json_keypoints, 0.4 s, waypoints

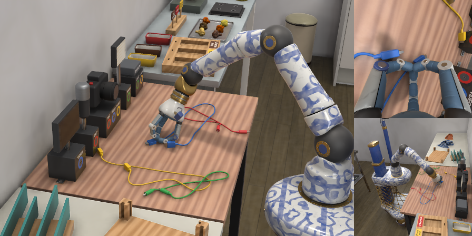R 611 -102 6, 34 43 -84, 94 -20 28, 0, tips 0 -8 132, 7 4 130, -7 5 133. Base. Camera 176 1529 989, 20 -86 -47, -97 -24 3
{"arm": {"points": [570.1, -154.1, 105.8, 601.6, -100.4, 2.7, 620.6, -104.4, 8.3], "thumb": [0.0, -8.1, 132.4], "index": [7.0, 3.8, 129.9], "middle": [-6.5, 5.1, 132.6]}, "base": [0.0, 0.0, 0.000]}

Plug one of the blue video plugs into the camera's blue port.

{"arm": {"points": [567.2, -157.7, 104.6, 601.8, -100.3, 4.5, 620.4, -104.5, 10.5], "thumb": [0.0, -0.1, 126.4], "index": [0.0, -0.2, 124.9], "middle": [4.5, -2.9, 123.6]}, "base": [0.2, 0.0, 0.001]}
